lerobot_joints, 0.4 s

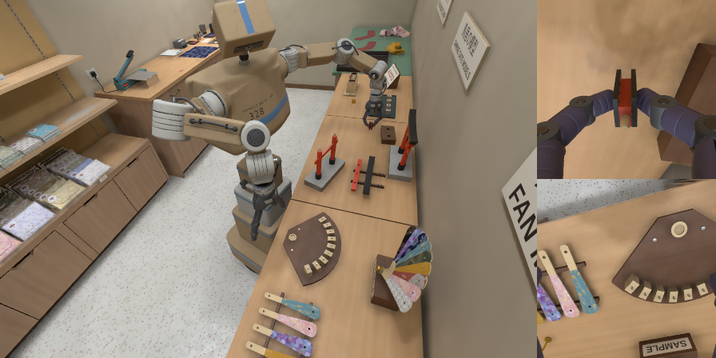R joints -48 136 44 98 -71 26 46, 399 -389 251, 0 0 -100, 0 100 0, 126, tips 0 -74 146, 0 74 147. L joints 90 61 -124 57 -54 24 -52, 385 575 57, 8 -11 -99, 82 58 0, 11, tips 0 14 145, 0 -14 146. Torso joints 571. Base. Camera 733 -722 885, -49 52 -70, 79 61 -10
{"right_j1.pos": -48.5, "right_j2.pos": 136.3, "right_j3.pos": 43.7, "right_j4.pos": 97.5, "right_j5.pos": -70.9, "right_j6.pos": 26.1, "right_j7.pos": 46.5, "right_grip.pos": 100, "right_thumb_x.pos": 0.0, "right_thumb_y.pos": -74.4, "right_thumb_z.pos": 146.1, "right_index_x.pos": 0.0, "right_index_y.pos": 73.6, "right_index_z.pos": 146.7, "left_j1.pos": 89.7, "left_j2.pos": 61.0, "left_j3.pos": -124.4, "left_j4.pos": 56.9, "left_j5.pos": -54.0, "left_j6.pos": 24.3, "left_j7.pos": -51.7, "left_grip.pos": 9, "left_thumb_x.pos": 0.0, "left_thumb_y.pos": 13.8, "left_thumb_z.pos": 144.9, "left_index_x.pos": 0.0, "left_index_y.pos": -13.8, "left_index_z.pos": 145.5, "t1.pos": 571.1, "forward.pos": 0.0, "left.pos": 0.0, "turn_left.pos": 0.0}

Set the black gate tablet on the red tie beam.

{"right_j1.pos": -48.5, "right_j2.pos": 136.4, "right_j3.pos": 43.7, "right_j4.pos": 97.4, "right_j5.pos": -70.9, "right_j6.pos": 26.1, "right_j7.pos": 46.4, "right_grip.pos": 100, "right_thumb_x.pos": 0.0, "right_thumb_y.pos": -74.4, "right_thumb_z.pos": 146.1, "right_index_x.pos": 0.0, "right_index_y.pos": 73.6, "right_index_z.pos": 146.8, "left_j1.pos": 106.0, "left_j2.pos": 67.2, "left_j3.pos": -119.7, "left_j4.pos": 83.4, "left_j5.pos": -69.9, "left_j6.pos": 13.4, "left_j7.pos": -48.0, "left_grip.pos": 0, "left_thumb_x.pos": 0.0, "left_thumb_y.pos": -2.1, "left_thumb_z.pos": 137.7, "left_index_x.pos": 0.0, "left_index_y.pos": 8.8, "left_index_z.pos": 134.4, "t1.pos": 571.2, "forward.pos": 0.0, "left.pos": 0.1, "turn_left.pos": 0.0}
